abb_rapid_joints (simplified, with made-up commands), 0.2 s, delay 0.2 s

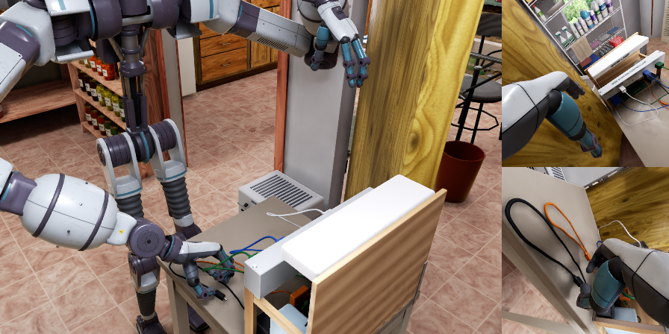R joints 79 48 -117 103 35 -3 -16, 584 -89 27, 57 15 -81, -18 98 6, 15, tips 24 33 133, 26 83 135, 8 54 93. L joints 41 58 -5 135 61 -106 42, 499 335 481, 0 0 -100, -100 0 0, 119, tips 21 13 152, 30 -130 154, 6 -130 154. Torso joints 568. Camera 1244 -489 873, -68 51 -53, 60 80 0
T_ROB_R: MoveAbsJ [78.7,47.9,-117.0,103.3,34.6,-3.3,-16.2], v10, fine, tool0;
T_ROB_R: g_MoveTo 15.2;
T_ROB_R: Set_thumb [24.2,33.2,133.3];
T_ROB_R: Set_index [25.6,83.3,134.9];
T_ROB_R: Set_middle [8.3,54.3,93.1];
T_ROB_L: MoveAbsJ [41.2,58.3,-5.3,135.0,61.5,-106.5,41.6], v10, fine, tool0;
T_ROB_L: g_MoveTo 119.0;
T_ROB_L: Set_thumb [21.3,13.5,151.9];
T_ROB_L: Set_index [30.0,-129.6,153.6];
T_ROB_L: Set_middle [5.8,-130.1,154.5];
Set_torso [568.4];

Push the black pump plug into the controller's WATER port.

T_ROB_R: MoveAbsJ [77.5,46.7,-117.6,100.8,34.3,-1.4,-16.4], v50, fine, tool0;
T_ROB_R: g_MoveTo 6.9;
T_ROB_R: Set_thumb [24.2,37.5,133.3];
T_ROB_R: Set_index [26.2,75.1,135.0];
T_ROB_R: Set_middle [8.2,54.3,93.2];
T_ROB_L: MoveAbsJ [41.3,58.4,-5.3,135.1,61.5,-106.5,41.7], v10, fine, tool0;
